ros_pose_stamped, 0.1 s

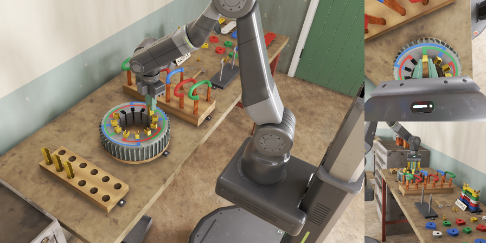R 500 42 122, 0 -1 -100, -97 26 0, 13. Base. Camera -65 776 891, 37 -64 -67, -84 -54 5
pose: {position: {x: 0.4995, y: 0.0421, z: 0.1221}, orientation: {x: 0.609, y: -0.793, z: 0.004, w: 0.004}}
gripper: {position: 0.0131}
base: {forward: 0.0000, left: 0.0000, turn_left: 0.000}

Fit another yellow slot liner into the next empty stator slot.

pose: {position: {x: 0.4994, y: 0.0425, z: 0.1024}, orientation: {x: 0.610, y: -0.793, z: 0.004, w: 0.003}}
gripper: {position: 0.0101}
base: {forward: 0.0000, left: 0.0001, turn_left: 0.000}
